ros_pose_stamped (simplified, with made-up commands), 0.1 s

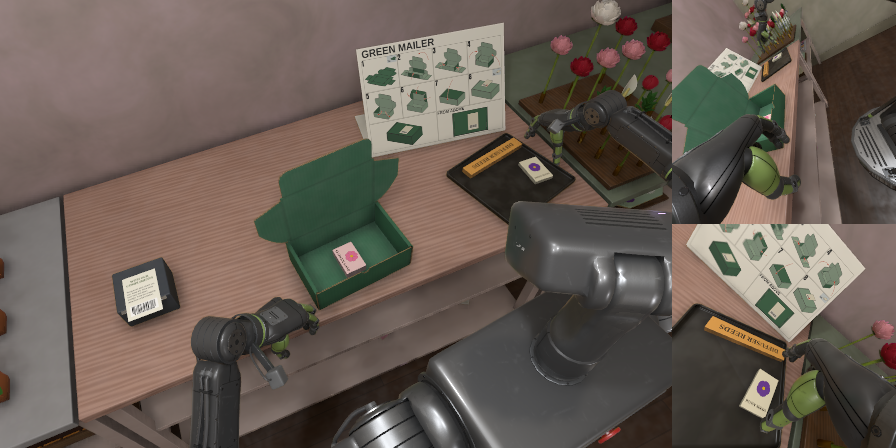R 503 -546 923, -1 -1 -100, 99 -13 0, 96, tips 15 -9 124, 24 102 125, 7 102 125, -10 41 66, -21 39 59. L 324 248 960, 1 -7 -100, -34 94 -7, 50, tips 15 -14 124, 24 -79 125, 7 -79 125, -10 -41 66, -21 -39 59. Base. Camera -51 309 1806, 55 -24 -80, -47 -88 -6
right_pose: {position: {x: 0.5032, y: -0.5461, z: 0.9232}, orientation: {x: 0.751, y: 0.660, z: -0.005, w: 0.001}}
right_gripper: {position: 0.0960}
right_thumb: {thumb_x: 0.0150, thumb_y: -0.0089, thumb_z: 0.1240}
right_index: {index_x: 0.0240, index_y: 0.1022, index_z: 0.1255}
right_middle: {middle_x: 0.0066, middle_y: 0.1022, middle_z: 0.1253}
right_ring: {ring_x: -0.0100, ring_y: 0.0405, ring_z: 0.0661}
right_little: {little_x: -0.0211, little_y: 0.0391, little_z: 0.0593}
left_pose: {position: {x: 0.3240, y: 0.2478, z: 0.9598}, orientation: {x: 0.172, y: -0.984, z: 0.037, w: 0.002}}
left_gripper: {position: 0.0501}
left_thumb: {thumb_x: 0.0148, thumb_y: -0.0138, thumb_z: 0.1243}
left_index: {index_x: 0.0237, index_y: -0.0790, index_z: 0.1255}
left_middle: {middle_x: 0.0066, middle_y: -0.0788, middle_z: 0.1251}
left_ring: {ring_x: -0.0101, ring_y: -0.0406, ring_z: 0.0663}
left_little: {little_x: -0.0211, little_y: -0.0390, little_z: 0.0593}
base: {forward: 0.0000, left: 0.0000, turn_left: 0.000}

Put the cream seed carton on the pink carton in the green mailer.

right_pose: {position: {x: 0.5039, y: -0.5564, z: 0.8857}, orientation: {x: 0.751, y: 0.660, z: -0.006, w: 0.003}}
right_gripper: {position: 0.0958}
right_thumb: {thumb_x: 0.0151, thumb_y: -0.0088, thumb_z: 0.1240}
right_index: {index_x: 0.0239, index_y: 0.1021, index_z: 0.1255}
right_middle: {middle_x: 0.0066, middle_y: 0.1023, middle_z: 0.1252}
right_ring: {ring_x: -0.0100, ring_y: 0.0406, ring_z: 0.0660}
right_little: {little_x: -0.0208, little_y: 0.0391, little_z: 0.0594}
left_pose: {position: {x: 0.3240, y: 0.2476, z: 0.9598}, orientation: {x: 0.172, y: -0.984, z: 0.038, w: 0.003}}
left_gripper: {position: 0.0500}
left_thumb: {thumb_x: 0.0149, thumb_y: -0.0139, thumb_z: 0.1243}
left_index: {index_x: 0.0232, index_y: -0.0789, index_z: 0.1251}
left_middle: {middle_x: 0.0065, middle_y: -0.0788, middle_z: 0.1250}
left_ring: {ring_x: -0.0101, ring_y: -0.0406, ring_z: 0.0664}
left_little: {little_x: -0.0216, little_y: -0.0394, little_z: 0.0589}
